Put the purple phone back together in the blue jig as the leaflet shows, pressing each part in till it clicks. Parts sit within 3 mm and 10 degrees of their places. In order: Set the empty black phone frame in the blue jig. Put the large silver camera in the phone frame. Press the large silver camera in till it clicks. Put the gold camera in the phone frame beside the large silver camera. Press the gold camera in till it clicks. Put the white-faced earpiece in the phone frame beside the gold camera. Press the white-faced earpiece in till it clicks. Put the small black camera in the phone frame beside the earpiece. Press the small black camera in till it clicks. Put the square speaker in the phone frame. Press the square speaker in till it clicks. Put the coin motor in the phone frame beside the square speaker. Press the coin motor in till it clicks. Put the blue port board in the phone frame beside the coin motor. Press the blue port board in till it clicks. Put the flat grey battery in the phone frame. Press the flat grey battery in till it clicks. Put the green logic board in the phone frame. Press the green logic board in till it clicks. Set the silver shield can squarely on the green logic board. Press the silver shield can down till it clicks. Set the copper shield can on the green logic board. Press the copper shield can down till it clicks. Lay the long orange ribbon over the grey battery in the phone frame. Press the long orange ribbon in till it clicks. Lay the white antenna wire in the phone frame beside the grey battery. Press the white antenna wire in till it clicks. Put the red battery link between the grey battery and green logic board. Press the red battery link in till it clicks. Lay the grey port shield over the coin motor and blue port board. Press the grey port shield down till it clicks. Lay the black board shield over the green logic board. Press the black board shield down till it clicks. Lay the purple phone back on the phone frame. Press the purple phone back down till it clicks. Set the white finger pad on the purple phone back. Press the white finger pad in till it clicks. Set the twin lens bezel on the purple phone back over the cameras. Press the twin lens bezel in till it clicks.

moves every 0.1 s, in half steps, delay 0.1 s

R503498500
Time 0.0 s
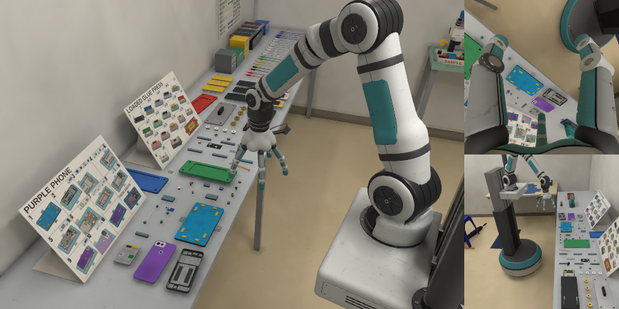C535 R524695502500600500450500413158t500410647i585472647m553573647r447573647l415472647e571563443

Ri502499499l498499499
Ri510497495l490497495
Ri519494489l481494489
Ri519494489l481494489
Ri516495489l484495489
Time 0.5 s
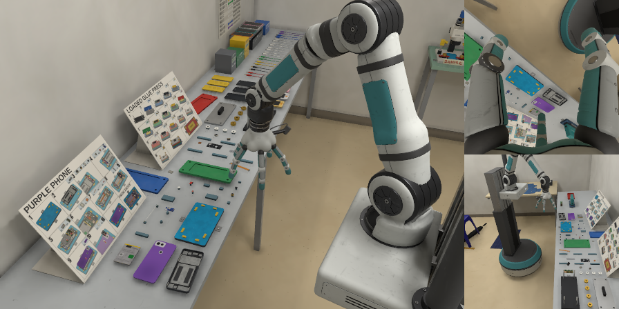C535 R525695502500600500450500413158t500410647i597468641m553573647r447573647l403468641e572563443

Ri512496490l488496490
hold
hold
hold
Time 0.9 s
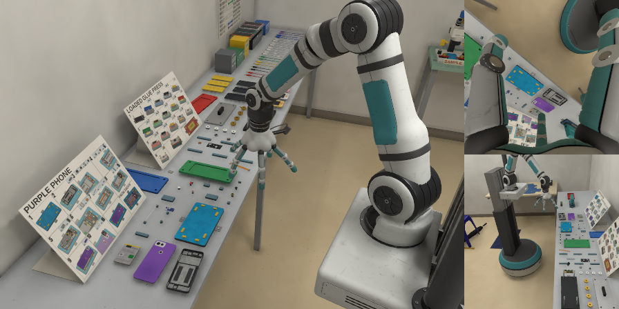C535 R525695502500600500450500413158t500410647i611464630m553573647r447573647l389464630e572563443

B501498500
B503494501
B506488503
B509481505
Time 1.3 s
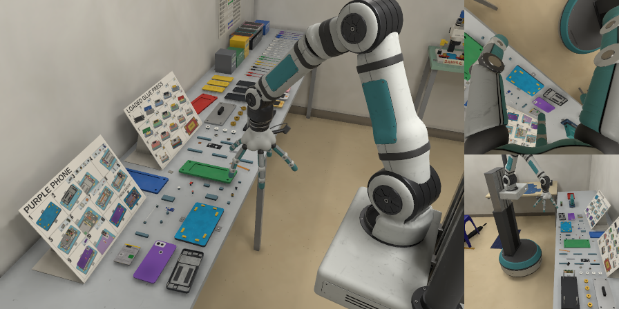C535 R524695503500600500450500413158t500410647i613463629m553573647r447573647l387463629e571563445

B512474506
B515468507
R501500501 B518464508
B521459510
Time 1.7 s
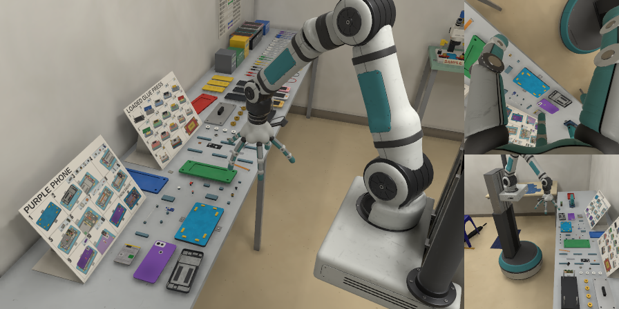C535 R524695515500600500452500412158t500410647i613463629m553573647r447573647l387463629e572563456

B523454511
B525450512
B527446512
B528443513
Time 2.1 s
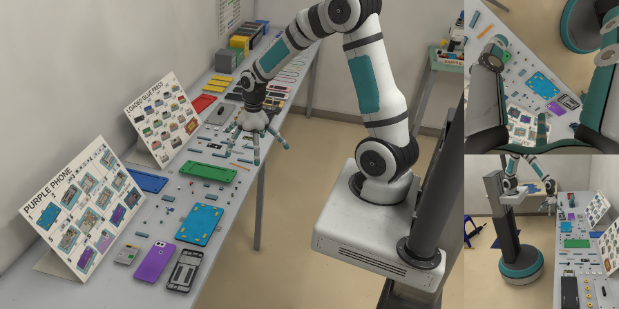C535 R521695535500600500455500411158t500410647i613463629m553573647r447573647l387463629e571563476

B529440514
B531438515
B532437515
B532436515
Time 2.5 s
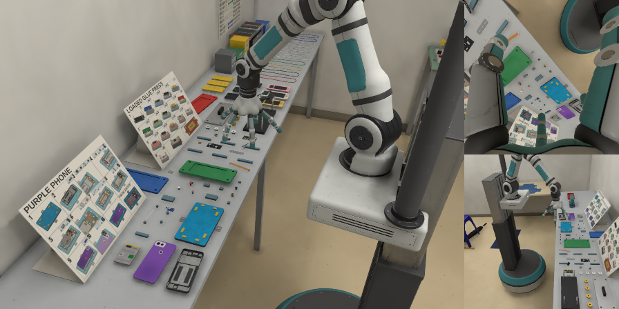C535 R517695560500600500459500409158t500410647i613463629m553573647r447573647l387463629e570563504

B532436515
B532436515
B532437515
B531438514
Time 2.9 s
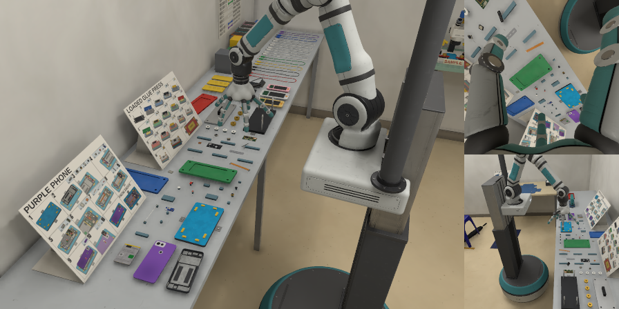C535 R511695588500600500463500407158t500410647i613463629m553573647r447573647l387463629e567563533

B529441514
B528444513
B526447512
B524451511
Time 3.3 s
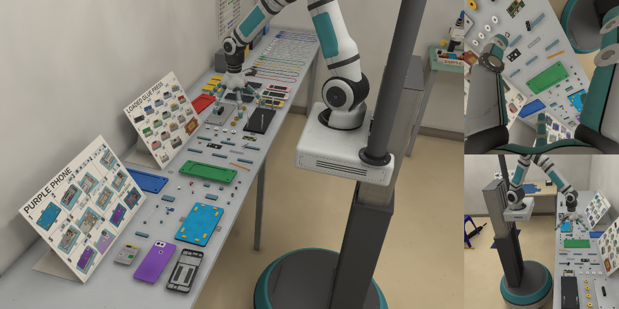C535 R506695612500600500467500406158t500410647i613463629m553573647r447573647l387463629e563563560

B522455511
B520460510
B517465508
B514471507
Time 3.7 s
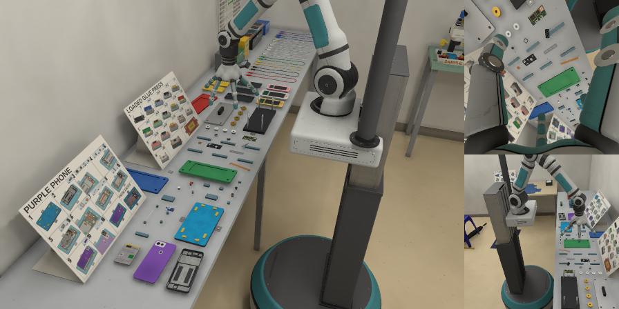C535 R500695630500600500470500405158t500410647i613463629m553573647r447573647l387463629e559563581

B512476506
B509482504
B505489502
B502495501
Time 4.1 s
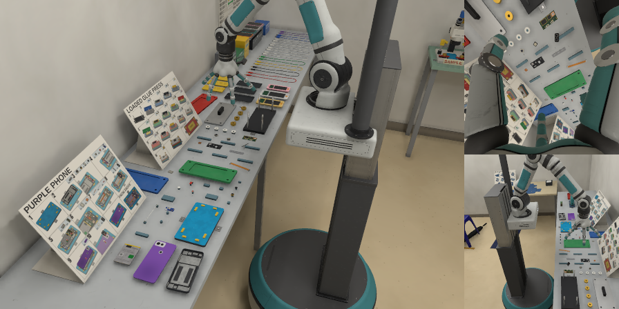C535 R498695639500600500471500404158t500410647i613463629m553573647r447573647l387463629e557563592

hold
hold
hold
hold
